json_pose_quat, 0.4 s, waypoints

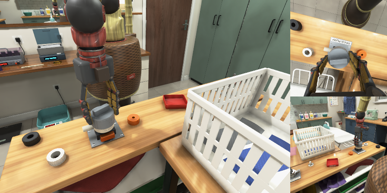R 467 -348 93, 0 -1 -100, 3 100 -1, 73. Camera 835 -527 391, -60 61 -52, 71 71 1
{"arm": {"position": [0.467, -0.348, 0.093], "rotation": [0.002, -0.015, -1.000, 0.005], "gripper": 0.073}}

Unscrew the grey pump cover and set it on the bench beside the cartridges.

{"arm": {"rotation": [0.000, 0.416, -0.909, 0.000], "gripper": 0.064}}
